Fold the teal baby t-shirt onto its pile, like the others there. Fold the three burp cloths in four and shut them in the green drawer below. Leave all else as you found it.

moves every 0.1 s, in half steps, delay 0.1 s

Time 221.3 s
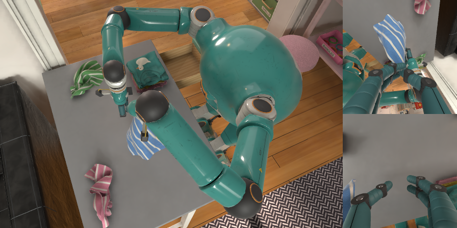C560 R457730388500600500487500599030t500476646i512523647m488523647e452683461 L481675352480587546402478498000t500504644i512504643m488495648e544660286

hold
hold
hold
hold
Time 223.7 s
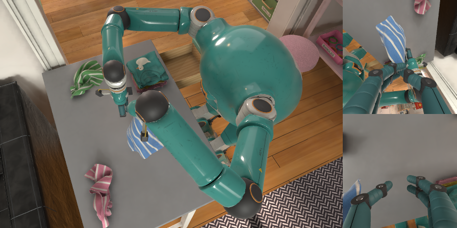C560 R457730388500600500487500599030t500476646i512523647m488523647e452683461 L481675352480587546402478498000t500504644i512504643m488495648e544660286

hold
hold
hold
hold
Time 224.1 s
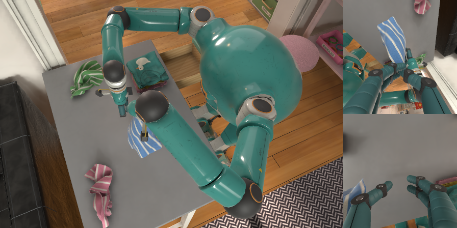C560 R457730388500600500487500599030t500476646i512523647m488523647e452683461 L481675352480587546402478498000t500504644i512504643m488495648e544660286

hold
hold
hold
hold
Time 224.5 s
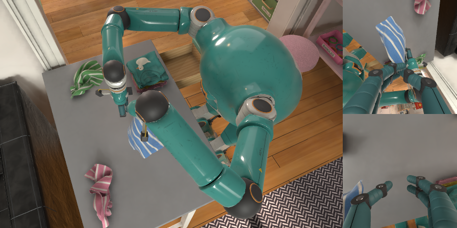C560 R457730388500600500487500599030t500476646i512523647m488523647e452683461 L481675352480587546402478498000t500504644i512504643m488495648e544660286

hold
hold
hold
hold
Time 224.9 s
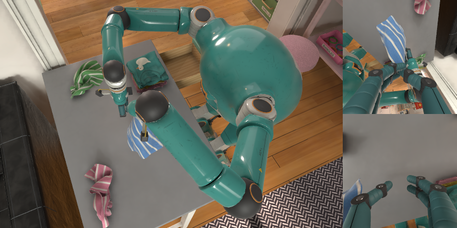C560 R457730388500600500487500599030t500476646i512523647m488523647e452683461 L481675352480587546402478498000t500504644i512504643m488495648e544660286

hold
hold
hold
hold
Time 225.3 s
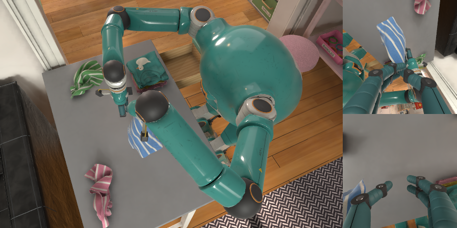C560 R457730388500600500487500599030t500476646i512523647m488523647e452683461 L481675352480587546402478498000t500504644i512504643m488495648e544660286

hold
hold
hold
hold
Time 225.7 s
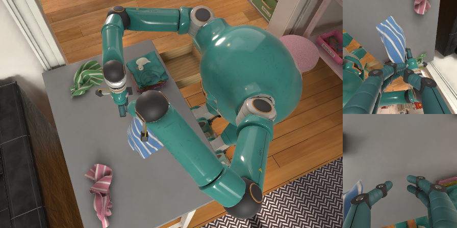C560 R457730388500600500487500599030t500476646i512523647m488523647e452683461 L481675352480587546402478498000t500504644i512504643m488495648e544660286

hold
hold
hold
hold
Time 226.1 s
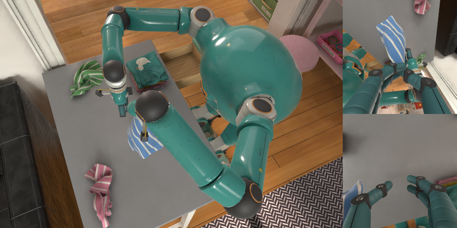C560 R457730388500600500487500599030t500476646i512523647m488523647e452683461 L481675352480587546402478498000t500504644i512504643m488495648e544660286

hold
hold
hold
hold
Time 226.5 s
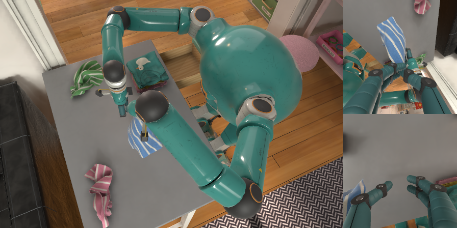C560 R457730388500600500487500599030t500476646i512523647m488523647e452683461 L481675352480587546402478498000t500504644i512504643m488495648e544660286

hold
R502498499497504495500t500497500i500503500m500503500
R506494500496510491500
R510490501491516485500t500498500
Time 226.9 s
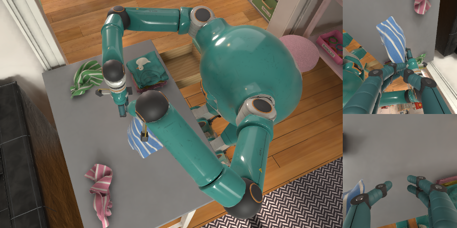C560 R458729388505600498491503600035t500473646i512525647m488525647e452683462 L481675352480587546402478498000t500504644i512504643m488495648e544660286

R513486499489520480500
R515486500488522476500
R517486498486524476500
R517486498486524476500
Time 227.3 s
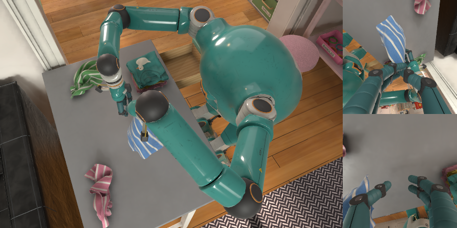C560 R461726387518598488507511599035t500473646i512526647m488526647e452685467 L481675352480587546402478498000t500504644i512504643m488495648e544660286

R516484500486524476500
R516484500486524474500
R516486500486524474500
R517486498486524476500
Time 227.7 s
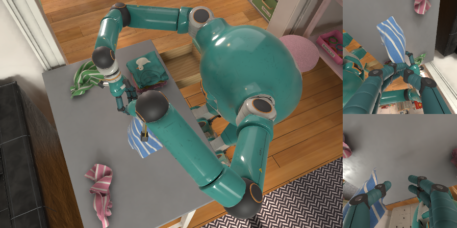C560 R465723387532591473527518595035t500473646i512526647m488526647e452689474 L481675352480586546402478498000t500504644i512504643m488495648e544660286

R518486501486524476500
R518486501488524476500e506510541
R518486501486522476500
R517486498486522474500
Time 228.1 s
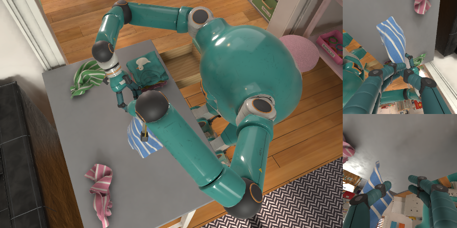C560 R470719387541581458547521586036t500473646i512526647m488526647e453692482 L481675352480586546402478498000t500504644i512504643m488495648e544660286

R516486500486524474500
R519486499486524476500
R519486499486524476500
R519486499486524476500
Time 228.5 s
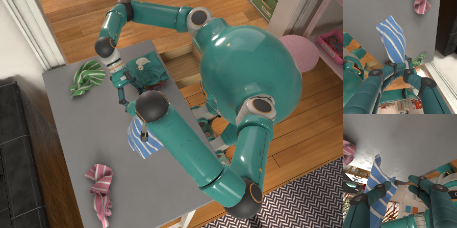C560 R474716386546568443565518574036t500473646i512526647m488526647e455695491 L481675352480586546402478498000t500504644i512504643m488495648e544660286

R518486501486524476500
R518486501486524476500
R519486499486524476500
R521486499486524474500
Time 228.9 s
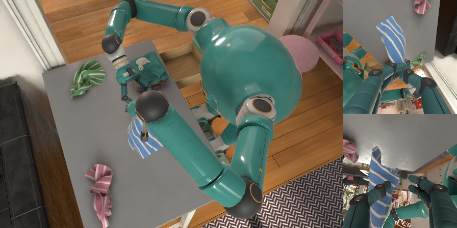C560 R478712385545553428580512559036t500473646i512526647m488526647e459698499 L481675352480586546402478498000t500504644i512504643m488495648e544660286

R520486501486524476500
R518488501485522477500
R517490498487518480500
R513492499491514485500
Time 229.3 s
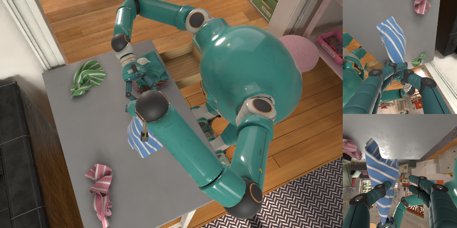C560 R482709385540537416590502544036t500473646i512526647m488526647e463700507 L481675352480586546402478498000t500504644i512504643m488495648e544660286

R506494500494508490500
R504498501497504495500
hold
R500500500
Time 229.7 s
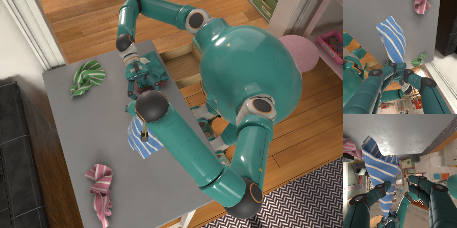C560 R483709385538534414591500541036t500473646i512526647m488526647e464700509 L481675352480587546402478498000t500504644i512504643m488495648e544660286

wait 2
R498502501 L500500500500494500500
R493502502 L500500500500486500500
R491502504 L500500500500478500500
R488502505 L502500501500472500500
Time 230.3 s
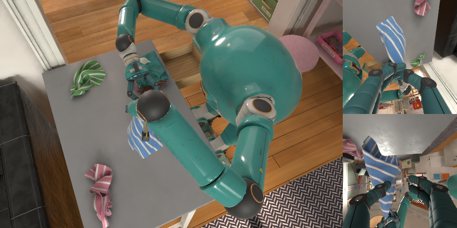C560 R482709385538534414591500541036t500473646i512526647m488526647e464701509 L481675352477587544403478492000t500504644i512504643m488495648e546660286

R484502506 L502500501500468500500
R483502508 L502500501500464500500
R484502506 L502500501500464500500
R484502504 L501498502500464500500
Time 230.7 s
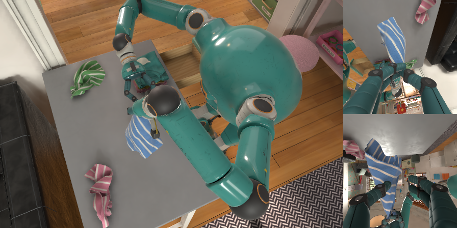C560 R478709387538534414591500541036t500473646i512526647m488526647e465702510 L481675352465586536409478465000t500504644i512504643m488495648e549659285

R482502504 L501500502500464500500e509484504
R482502504 L501500502500464500500
R485502502 L502500501500464500500
R485504500 L502500501500464500500
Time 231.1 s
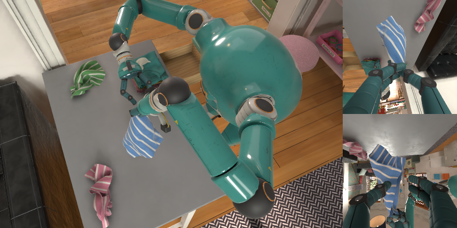C560 R475710388539534414591500541036t500473646i512526647m488526647e465703510 L481675352457586527420478445000t500504644i512504643m488494648e550656286

R484504500 L501500502500464500500
R484502500 L501500502499464498500
R484502498 L499500502498464499500
R486504498 L499500502500466500500
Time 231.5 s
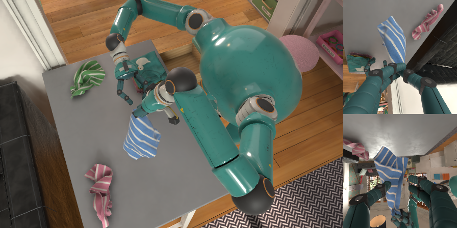C560 R471710388539534414591500541036t500473646i512526647m488526647e464704509 L481675352452587515437478425000t500504644i512504643m488494648e548653289

R484504498 L501500502500464500500
R482504497 L501500502500464500500t500479487
R483502495 L499500502500464500500
R485502496 L499500502500464500500e473488518
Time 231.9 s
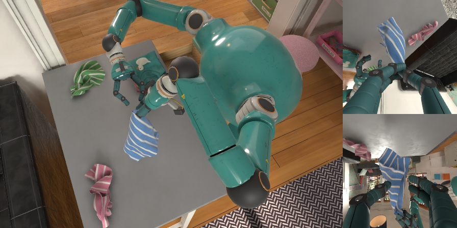C560 R468711387539534414591500541036t500473646i512526647m488526647e464705508 L481675352450586502459478411000t500503644i512504643m488494648e544649292

R486504496 L499500502500468500500
R486504496 L499502502500472500500
R491502496 L500500500498478499500
R493500496 L500498500498486499500
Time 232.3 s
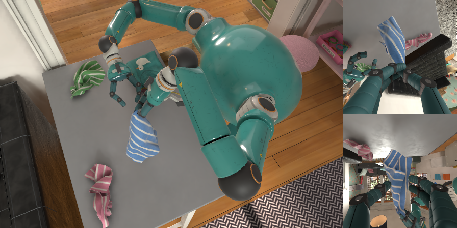C560 R465711386539534414591500541036t500473646i512526647m488526647e463706506 L481675352451587490480478404000t500503644i512504643m488494648e540647295

L500500500500494500500i500510494
hold
hold
hold
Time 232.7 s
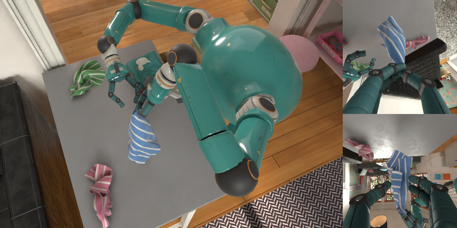C560 R464712386539534414591500541036t500473646i512526647m488526647e463706506 L481675352451587488484478404000t500503644i512504643m488494648e539647296

hold
hold
hold
hold
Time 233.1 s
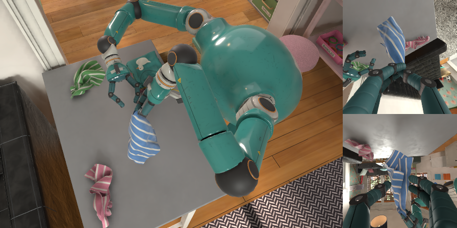C560 R464712386538534414591500541036t500473646i512526647m488526647e463706506 L481675352451587488484478404000t500503644i512504643m488494648e539647296

hold
hold
hold
hold
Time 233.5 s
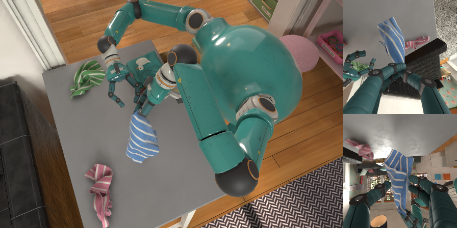C560 R464712386538534414591500541036t500473646i512526647m488526647e463706506 L481675352451587488484478404000t500503644i512504643m488494648e539647296

hold
hold
hold
hold
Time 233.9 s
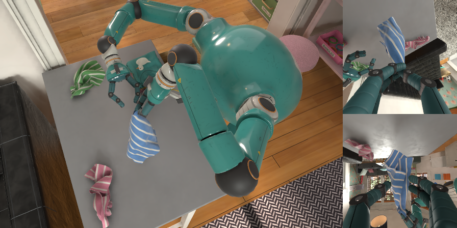C560 R464712386538534414591500541036t500473646i512526647m488526647e463706506 L481675352451587488484478404000t500503644i512504643m488494648e539647296

hold
hold
hold
R500500500499500502500t500502500i500498500m500499500 L499500502500494500500
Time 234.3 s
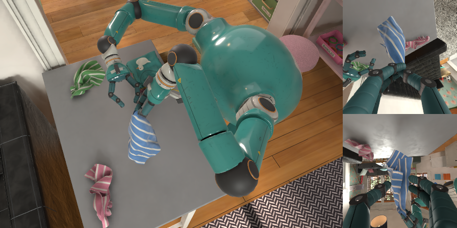C560 R464712386538534414591500541036t500473646i512526647m488526647e463706506 L481675352451587488484478404000t500503644i512504643m488494648e539647296

R500500500499502504500t500507498i500494498m500495498 L499500502500488500500
R500500500497502510500t500503500i500496500m500496500 L499500502500484500500
R501500498494502513500t500506499i500495499m500495499 L500500500500478500500m500523487
R501500496494502513500t500514495i500489497m500489497 L500500500500474500500
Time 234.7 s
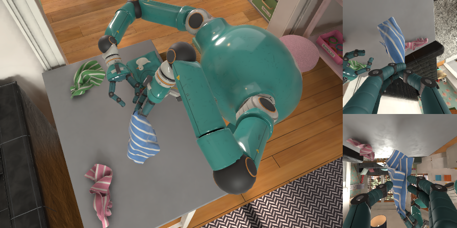C560 R464712386536535413592505540027t500477645i512522646m488522646e463705507 L481675352453587484493478403000t500503644i512504643m488494648e537645298

R501500496494504513500t500502500i500498500m500499500 L499498502500474500500
R499500496494504515500t500495502i500503501 L499500502500472500500
R499500496494502515500m500505502 L499500502500472500500
R500500494494502515500 L499500502500474500500e490484522
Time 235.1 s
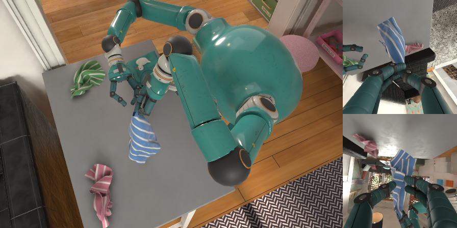C560 R464712385530534411591516537022t500480645i512519646m488519646e464705508 L481675352457587475513478403000t500503644i512504643m488494648e534643302

R500500492494504515500 L500500500500474500500
R501500490496504515500 L499500502500474500500
R499500489494504515500 L498500501500472500500
R499502487494502515500 L498500501498472499500
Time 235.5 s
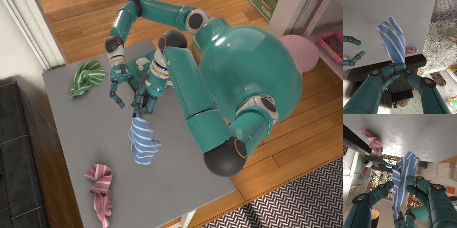C560 R464712383524534409590528534026t500478645i512521646m488521646e464705508 L481675353463587467532478408000t500503644i512504643m488494648e531640307

R501502488494502513500 L500500500498472499500
R501500488494504515500 L500500500500474500500
R499500487494504515500 L498500499500474500500
R500502485494504515500 L498500501500474500500
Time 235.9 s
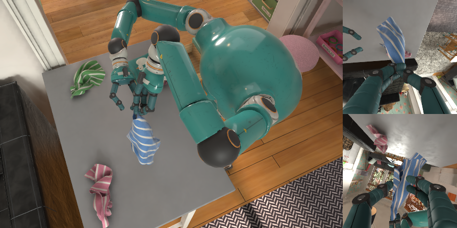C560 R464712380519532407587539531026t500478645i512521646m488521646e463704507 L481675352471587460550478416000t500503644i512504643m488494648e528638311

R500502484494502515500e494488492 L499500502500472500500
R500500484496502514500e492488490 L499500502500472500500e492488521
R501500482497502512500e493494488 L498500499500472500500
R503502474 L498500499499474502500e499484520
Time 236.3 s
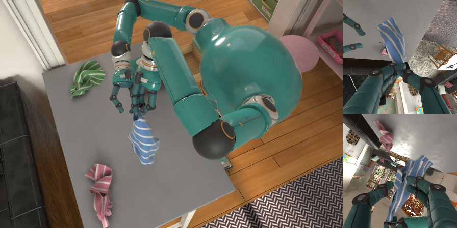C560 R464712376514530406583549528026t500478645i512521646m488521646e462703505 L481675353480587455566478428000t500503644i512504643m488494648e526636315

R503502466 L498500499500474500500e501482521
R505502458 L499500502500474500500
R506500454 L500500500500472500500e501484521
R508502453 L498500499500474500500
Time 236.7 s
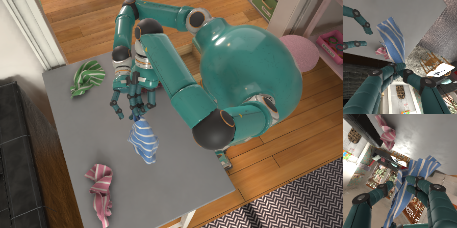C560 R464713369513530405582550527026t500478645i512521646m488521646e458704496 L481675353489587452579478442000t500503643i512504643m488494648e526633319

R507502456 L498498499500478500500e502488517
R504502468 L498500499500486500500
R501500480 L499500502499490502500
R501500490
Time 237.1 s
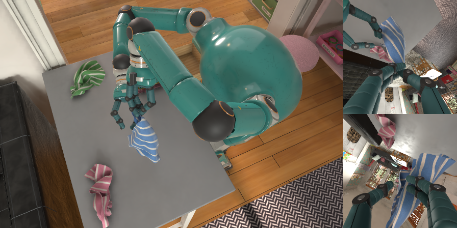C560 R466713360513530405582550527026t500478645i512521646m488521646e456705489 L481675353497587451587478455000t500503643i512504643m488494648e526631322

hold
hold
hold
hold
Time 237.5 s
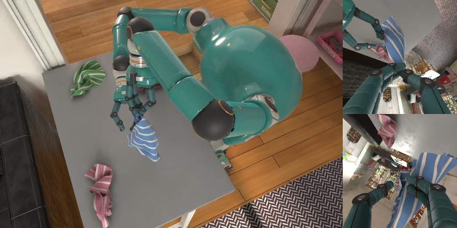C560 R466713360513530405582550527026t500478645i512521646m488521646e456705489 L481675353497587450587478456000t500503643i512504643m488494648e526631322

hold
hold
hold
hold
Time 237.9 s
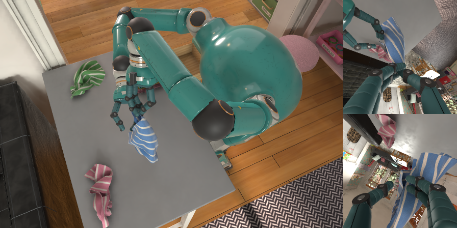C560 R466713360513530405582550527026t500478645i512521646m488521646e456705489 L481675353497587450587478456000t500503643i512504643m488494648e526631322

hold
hold
hold
hold
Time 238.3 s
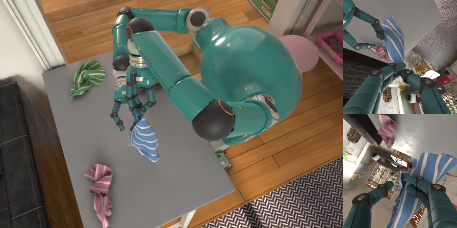C560 R466713360513530405582550527026t500478645i512521646m488521646e456705489 L481675353497587450587478456000t500503643i512504643m488494648e526631322

hold
R502502494
R504504486
R505506474
R504508468
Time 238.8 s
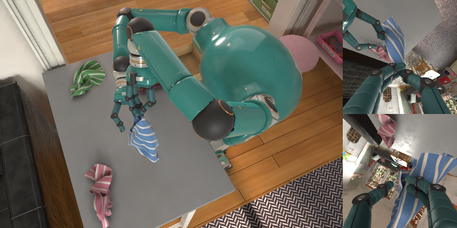C560 R466713358513530405582550527026t500478645i512521646m488521646e455706486 L481675353497587450587478456000t500503643i512504643m488494648e526631322

R505510466e494506467
R504510470
R502506478
R502504484
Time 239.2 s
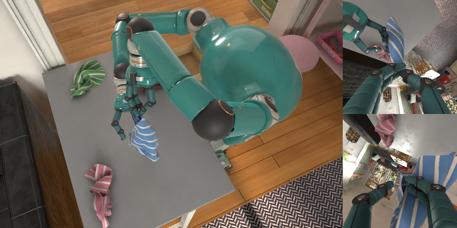C560 R467715351513530405582550527026t500478645i512521646m488521646e454708479 L481675353497587450587478456000t500503643i512504643m488494648e526631322

hold
hold
hold
hold
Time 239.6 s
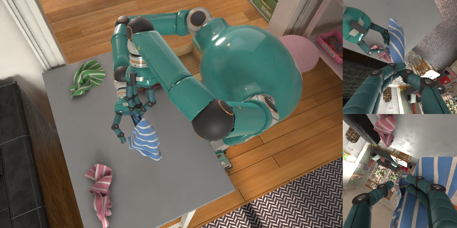C560 R467716349513530405582550527026t500478645i512521646m488521646e454708478 L481675353497587450587478456000t500503643i512504643m488494648e526631322

hold
Rt500501500
Rt500505500i500496500m500496500
hold
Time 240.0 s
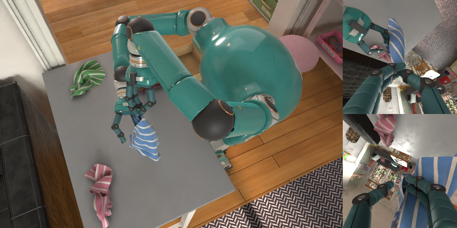C560 R467716349513530405582550527025t500478645i512521646m488521646e454708478 L481675353497587450587478456000t500503643i512504643m488494648e526631322

Rt500505500i500496500m500495500
Rt500505500i500496500m500495500
Rt500505500i500496500m500495500
Rt500505500i500496500m500495500
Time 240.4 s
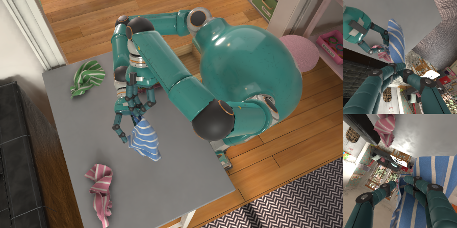C560 R467716349513530405582550527012t500486645i512515646m488514646e454708478 L481675353497587450587478456000t500503643i512504643m488494648e526631322

Rt500505500i500496500m500495500
Rt500505500i500496500m500495500
Rt500505500i500496500m500495500
Rt500505500i500496500m500495500
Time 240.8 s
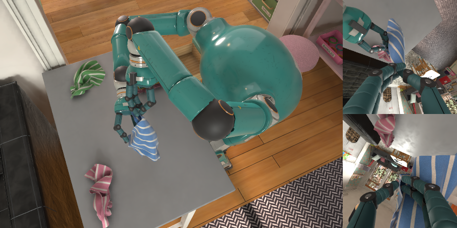C560 R467716349513530405582550527002t500491646i512511646m488509647e454708478 L481675353497587450587478456000t500503643i512504643m488494648e526631322

Rt500505500i500496500m500495500
Rt500505500i500495500m500495500
Ri500495500m500494499
Rt500505499i500495500
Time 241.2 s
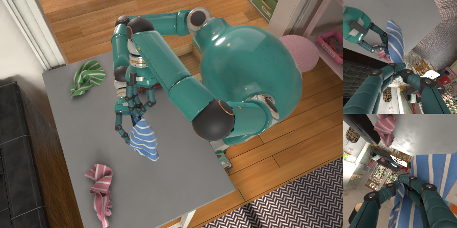C560 R467716349513530405582550527000t500494647i512507647m488506648e454708478 L481675353497587450587478456000t500503643i512504643m488494648e526631322

Rt500503499i500493500m500494499
Rt500509496i500494497m500493497
Rt500519490i500487493m500485493
Rt500528483i500480488m500478488
Rt500528482i500479488m500477487
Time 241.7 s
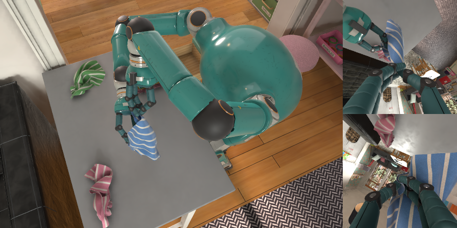C560 R467716349513530405582550527000t500496647i512505647m488504648e454708478 L481675353497587450587478456000t500503643i512504643m488494648e526631322

Ri500480489
hold
hold
R499500504502502499500 L501500498502506499500
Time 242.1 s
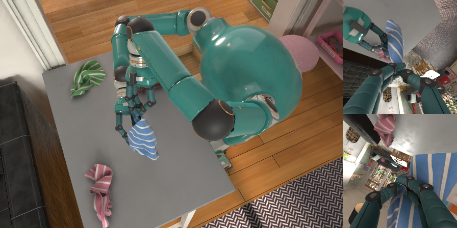C560 R467716349513530405582550527000t500497646i512502646m488504648e454708478 L481675353497587450587478456000t500503643i512504643m488494648e526631322

R498498508505502495500 L503502497505512495500
R494494513510504492500 L503504497510520494500
R493492519515504490500 L503504497512528493500e515506473
R494490523518506488500 L503504495514534493500
